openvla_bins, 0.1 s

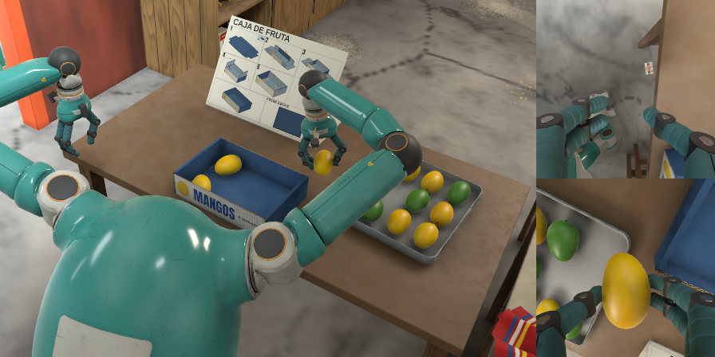R 146 -45 1482, 16 75 64, -97 2 22, 45, tips 0 -31 145, 12 30 147, -12 31 147. L -479 -87 1443, -5 77 64, 56 -51 65, 39, tips 0 29 145, 12 -27 146, -12 -27 146. Base. Camera 1839, 5 -76 -64

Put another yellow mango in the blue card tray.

106 129 127 127 121 115 61 128 128 128 128 128 128 128 128 128 128 128 128 128 128 128 80 128 128 128 128 128 128 128 128 128 128 128 128
